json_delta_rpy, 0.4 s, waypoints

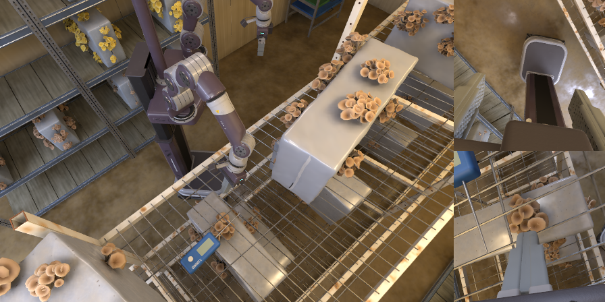R 285 -546 1307, -27 -36 -89, -62 77 -12, 0. L 395 188 1364, 0 0 -100, 0 -100 0, 94. Camera 354 -888 2235, -7 48 -87, 100 9 -3

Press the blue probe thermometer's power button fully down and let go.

{"right": {"position": {"x": -47.2, "y": -145.7, "z": 1.0}, "rotation": {"roll": -5.1, "pitch": 13.7, "yaw": 13.7}}, "left": {"position": {"x": 0.0, "y": -0.4, "z": 0.1}}}
